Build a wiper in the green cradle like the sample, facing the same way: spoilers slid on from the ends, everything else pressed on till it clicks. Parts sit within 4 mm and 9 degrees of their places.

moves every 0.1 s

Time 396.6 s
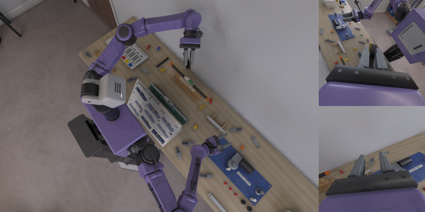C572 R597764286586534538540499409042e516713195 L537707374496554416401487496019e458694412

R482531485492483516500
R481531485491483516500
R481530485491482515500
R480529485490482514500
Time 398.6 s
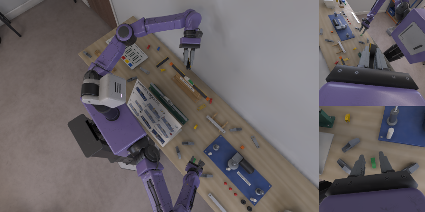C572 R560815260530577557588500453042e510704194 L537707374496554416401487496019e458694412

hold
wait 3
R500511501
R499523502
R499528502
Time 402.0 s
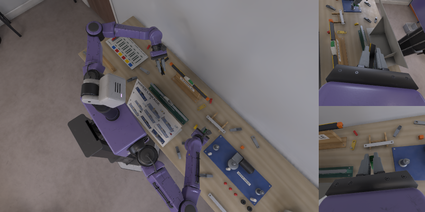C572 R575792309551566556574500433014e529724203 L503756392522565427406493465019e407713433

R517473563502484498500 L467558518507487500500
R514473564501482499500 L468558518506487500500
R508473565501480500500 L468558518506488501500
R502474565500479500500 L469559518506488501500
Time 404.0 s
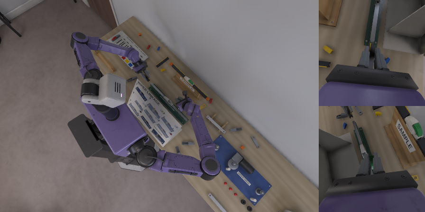C572 R528792358465574557585500552014e557724248 L476810407542577452425500434019e381724426

R474525498497483498500
R479522498497488498500
R487514499498493499500
hold
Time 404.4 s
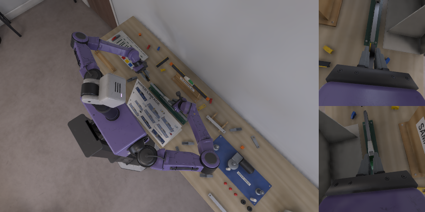C572 R520800358458577548575500566014e557727255 L476810407542577452425500434019e381724426

R499502499500499500500
hold
R500500500
hold
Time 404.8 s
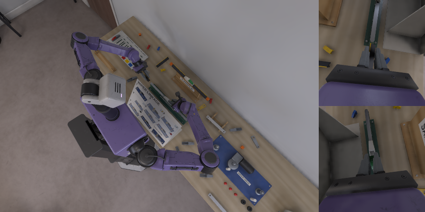C572 R520801358457577548575500566014e557727255 L476810407542577452425500434019e381724426

hold
hold
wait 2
R495505506495500506500
R490509512491500511500
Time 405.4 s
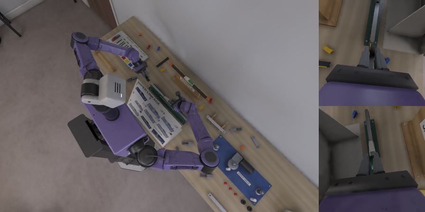C572 R519801358455577546575504566014e557727256 L476810407542577452425500434019e381724426

R489510515489500513500
R492508513490500512500
R496506508493500508500
R498506503
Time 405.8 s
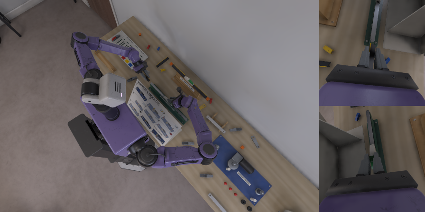C572 R516804363445575537573521565014e557731264 L476810407542577452425500434019e381724426

R499505500
hold
hold
hold
hold
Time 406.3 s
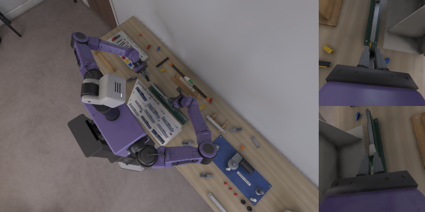C572 R516805363445575537573522565014e557732265 L476810407542577452425500434019e381724426

R500501500
R500503499
R500504500500500501500
R501504501
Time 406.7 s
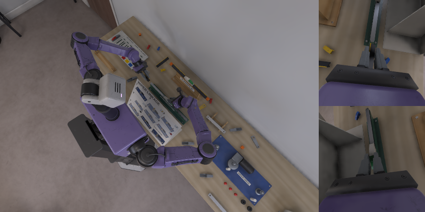C572 R516806362445575537573522565014e557732265 L476810407542577452425500434019e381724426

hold
R502501502
R501500502502500498500
R499502501505500494500
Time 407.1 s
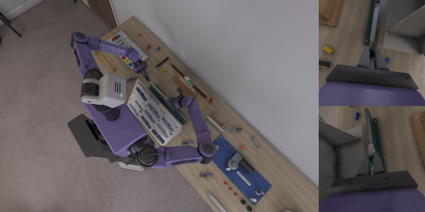C572 R517807363445575538573521565014e557733266 L476810407542577452425500434019e381724426

R498503500507500491500
R498504498508500490500
R498503498507500491500
R497504498507500491500
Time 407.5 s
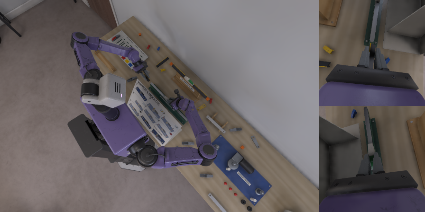C572 R516808363453577544575507566014e557732264 L476810407542577452425500434019e381724426

R497502499506500493500
hold
hold
hold
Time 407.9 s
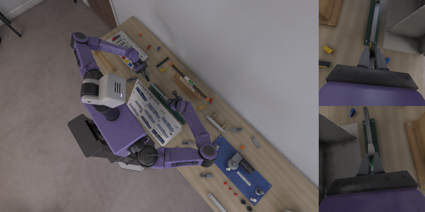C572 R515808362457577548575500566014e557731262 L476810407542577452425500434019e381724426

R500501500
hold
hold
R500503500
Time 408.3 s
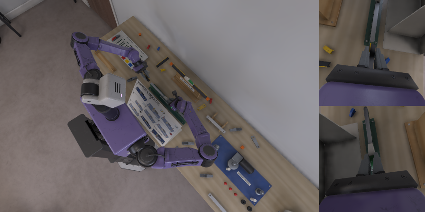C572 R515808363457577548575500566014e557731262 L476810407542577452425500434019e381724426

R500505500
R500507500
R500509500
R500511500
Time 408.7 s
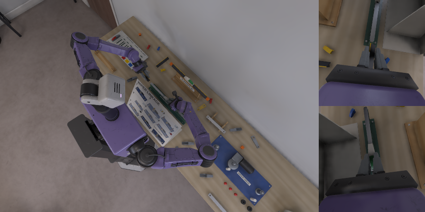C572 R515809363457576548575500566014e557731262 L476810407543577452425501434019e381724426

R500513499
R500514500
R500516500
R500518500
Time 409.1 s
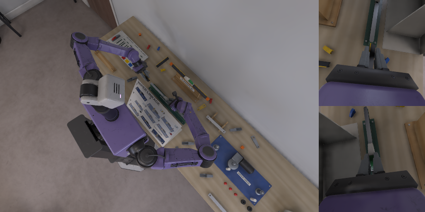C572 R515809362457576549575499566014e557732262 L475810407543577452425501434019e381724426

R501501501499500500500
hold
hold
hold
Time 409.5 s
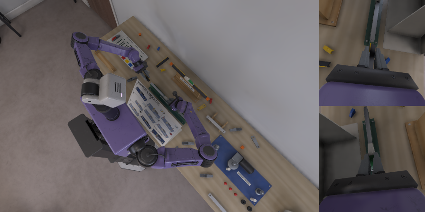C572 R515809363456576548575501567014e557732262 L476810407542577452425500434019e381724426

R500501500
hold
R500501500499500499522
hold
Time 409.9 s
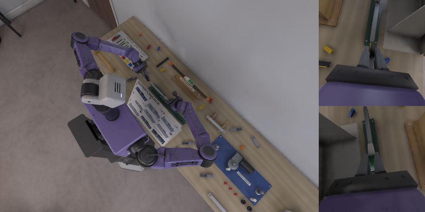C572 R515810363457576548575500566034e557732262 L476810407543577452425500434019e381724426

hold
hold
hold
hold
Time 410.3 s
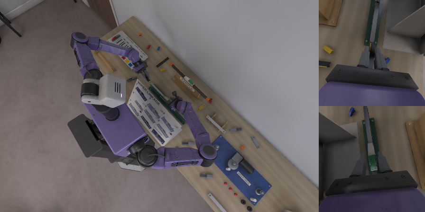C572 R515810363457577548575500566036e557732263 L476810407542577452425500434019e381724426

hold
hold
hold
L500501499
L502503499
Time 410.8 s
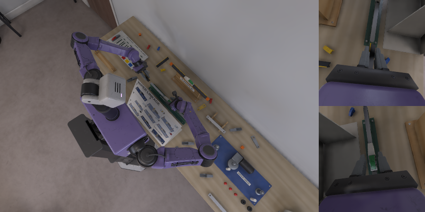C572 R515810363457577548575500566036e557732263 L476810407542577452425500434019e381724426

L503505498
L503506498
L503506498
L503505498
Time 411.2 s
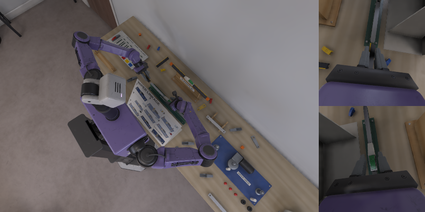C572 R515810363457577548575500566036e557732263 L477812406542577452425500434019e383724427

L503504497
L503503496
L504502495
L504500495
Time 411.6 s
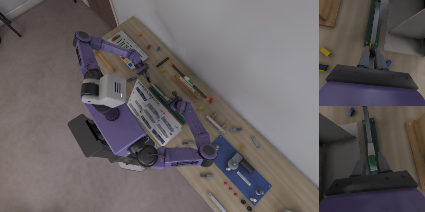C572 R515810363457577548575500566036e557732263 L478813405542577452425500434019e385725427

L505500495
L504500496
hold
hold
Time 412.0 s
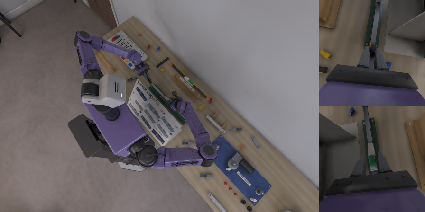C572 R515810363457577548575500566036e557732263 L479813404542577452425500434019e386725428

hold
L503500496
L508500490
L515500482
L522500474
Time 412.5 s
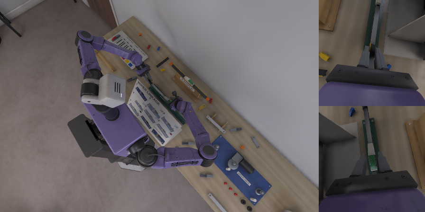C572 R515810363457577548575500566036e557732263 L482813401542577452425500434019e388725429

L530499466
L535499460
L537499457
L536499458
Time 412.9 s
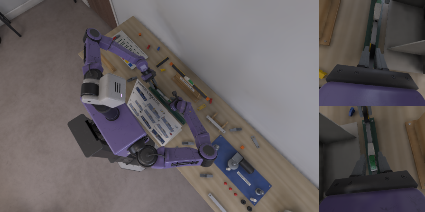C572 R515810363457577548575500566036e557732263 L492813389542577452425500434019e402724432

L531499463
L525499470
L518500479
L512500485
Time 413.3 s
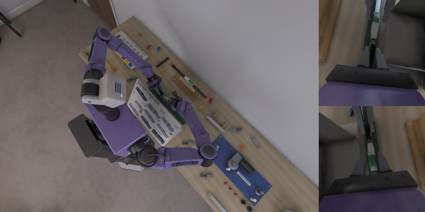C572 R515810363457577548575500566036e557731263 L502813378542577452425500434019e415723434

L508500491
L504500495
hold
hold
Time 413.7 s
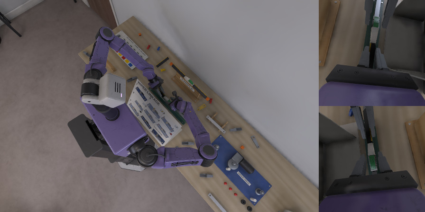C572 R515810363457577548575500566036e557732263 L504813376542577452425500434019e419723433

hold
hold
L501499499499500500517
hold
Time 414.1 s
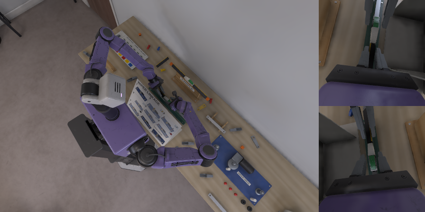C572 R515810363457577548575500566036e557732263 L504813376542577452425500434034e419723433

hold
L500500499
hold
hold
L500500500
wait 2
R500491500500500500496 L500489500500500500496
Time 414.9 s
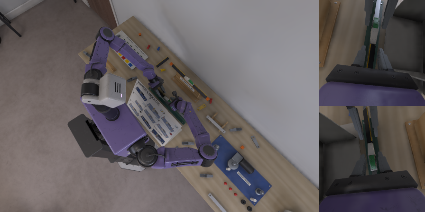C572 R515810363457577548575500566036e557732263 L504813376542576451425500434036e419724433

R499482501 L500478502500499500500
R496469505501500502500 L500471509500492500500
R492462509503500503500 L500472518500485500500
R496459511502500502500 L501477528500479500500
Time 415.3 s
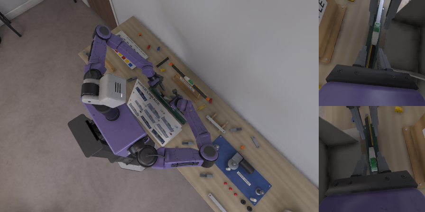C572 R515801364456575549575501566032e557728262 L504805378546577455430500429032e414719434

R502463508 L501482535500477500500
R505476499498500499500 L500487539500476500500
R504489489498500498500 L500491541500476500500
R501498488498500498500 L500495542500476500500
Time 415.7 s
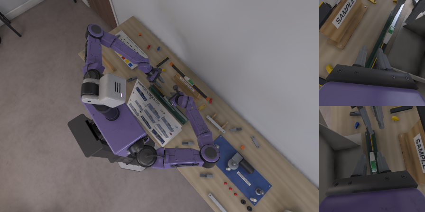C572 R515792365456576549575500566032e558724260 L504800391556577469452500413032e404717433

L500496542500476500500
L499499542500476500500
L499501543500476500500
L498504543500476500500
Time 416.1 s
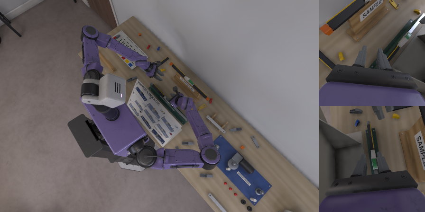C572 R515792363457577548575500566032e558723259 L504799405563577485477500403032e397719432

L499504543501476500500
L498506542501475500500
L498507541501475500500
L497510541500476500500
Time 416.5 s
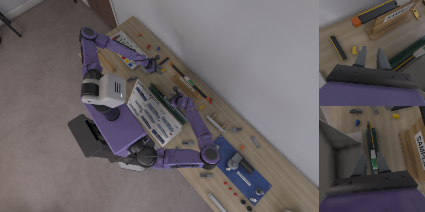C572 R515792363457577548575500566032e558723259 L503801419564577504505500400032e394721431

L497511542500476500500
L497513541500476500500
L497514540500476500500
L497516538500476500500
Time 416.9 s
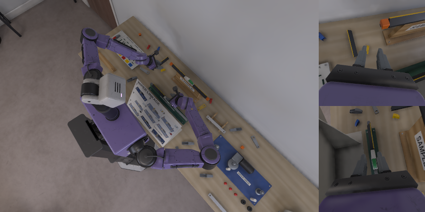C572 R515792363457577548575500566032e558723259 L502806433561577521533500406032e396723431

L496517537500476500500
L496518535501477500500
L496519531501479500500
L497519525501483500500
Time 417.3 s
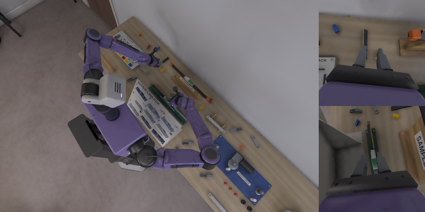C572 R515792363457577548575500566032e558723259 L500812445553577536557500418032e401725432

L498518519500488500500
L498513511
L499507505
hold
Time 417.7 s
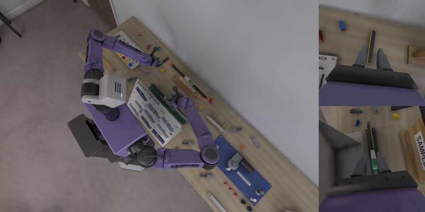C572 R515792363457577548575500566032e558723259 L500817450549577542565500424032e404727433

R500500499
hold
hold
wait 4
L500512500
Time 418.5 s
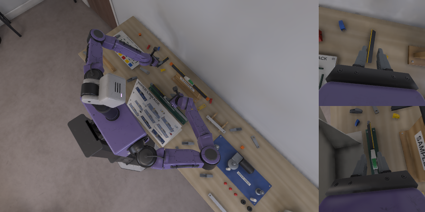C572 R515792362457577548575500566032e558723259 L500817450549577542565500424032e404727433

L500523501500499500500
L500529501
L500526500
L500519500
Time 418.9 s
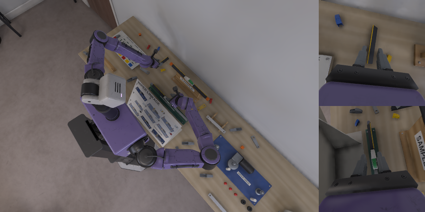C572 R515792363457577548575500566032e558723259 L500825450548577542565500424032e408730433

L499512500
hold
hold
L500501500
